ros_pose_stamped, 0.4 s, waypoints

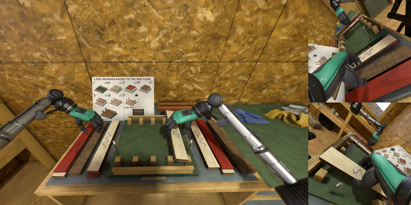R 472 -99 496, 1 22 -98, -3 98 22, 42, tips 15 17 124, 22 73 125, 5 74 125, -13 74 122, -28 70 109. L 519 327 466, -1 -5 -100, -1 100 -5, 52, tips 15 -13 124, 21 -80 125, 4 -81 125, -12 -81 122, -27 -83 109. Base. Head 0 26. Camera 135 0 871, 85 0 -52, 0 -100 0
right_pose: {position: {x: 0.4715, y: -0.0989, z: 0.4958}, orientation: {x: -0.012, y: 0.994, z: 0.110, w: 0.005}}
right_gripper: {position: 0.0416}
right_thumb: {thumb_x: 0.0149, thumb_y: 0.0169, thumb_z: 0.1242}
right_index: {index_x: 0.0216, index_y: 0.0733, index_z: 0.1254}
right_middle: {middle_x: 0.0046, middle_y: 0.0737, middle_z: 0.1253}
right_ring: {ring_x: -0.0126, ring_y: 0.0738, ring_z: 0.1216}
right_little: {little_x: -0.0277, little_y: 0.0695, little_z: 0.1093}
left_pose: {position: {x: 0.5195, y: 0.3270, z: 0.4657}, orientation: {x: 0.007, y: -1.000, z: 0.024, w: 0.004}}
left_gripper: {position: 0.0520}
left_thumb: {thumb_x: 0.0153, thumb_y: -0.0135, thumb_z: 0.1242}
left_index: {index_x: 0.0210, index_y: -0.0804, index_z: 0.1253}
left_middle: {middle_x: 0.0042, middle_y: -0.0805, middle_z: 0.1253}
left_ring: {ring_x: -0.0124, ring_y: -0.0812, ring_z: 0.1216}
left_little: {little_x: -0.0274, little_y: -0.0830, little_z: 0.1091}
base: {forward: 0.0000, left: 0.0000, turn_left: 0.000}
head: {pan: 0.000, tilt: 0.452}

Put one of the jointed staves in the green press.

right_pose: {position: {x: 0.4716, y: -0.0992, z: 0.4967}, orientation: {x: -0.011, y: 0.994, z: 0.106, w: 0.006}}
right_gripper: {position: 0.0270}
right_thumb: {thumb_x: 0.0173, thumb_y: 0.0600, thumb_z: 0.1091}
right_index: {index_x: 0.0207, index_y: 0.0505, index_z: 0.1192}
right_middle: {middle_x: 0.0041, middle_y: 0.0605, middle_z: 0.1210}
right_ring: {ring_x: -0.0116, ring_y: 0.0663, ring_z: 0.1200}
right_little: {little_x: -0.0276, little_y: 0.0700, little_z: 0.1093}
left_pose: {position: {x: 0.5194, y: 0.3271, z: 0.4596}, orientation: {x: 0.015, y: -1.000, z: 0.022, w: 0.000}}
left_gripper: {position: 0.0523}
left_thumb: {thumb_x: 0.0154, thumb_y: -0.0132, thumb_z: 0.1242}
left_index: {index_x: 0.0209, index_y: -0.0809, index_z: 0.1253}
left_middle: {middle_x: 0.0041, middle_y: -0.0802, middle_z: 0.1253}
left_ring: {ring_x: -0.0124, ring_y: -0.0817, ring_z: 0.1216}
base: {forward: 0.0003, left: -0.0003, turn_left: 0.000}
